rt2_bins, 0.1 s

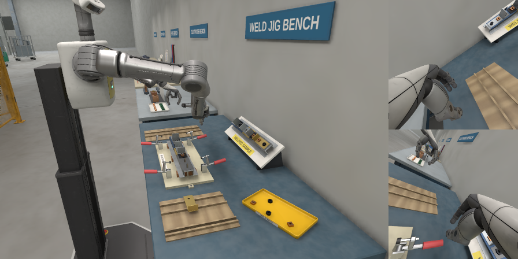R 609 132 154, 10 20 -97, 47 85 23, 7, tips 16 34 134, 17 67 135, 7 47 80, -10 43 71. L 493 501 186, 0 0 -100, -100 -8 0, 50, tips 13 -18 134, 26 -83 136, 7 -84 136, -11 -44 71. Base. Camera 247 -1246 649, 21 91 -36, 97 -23 -3

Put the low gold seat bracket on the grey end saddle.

0 122 111 127 128 129 110 229 128 128 128 128 128 128 128 128 128 128 128 128 128 128 128 128 128 128 133 128 128 128 128 128 128 128 128 128 128 128 128 128 128 128
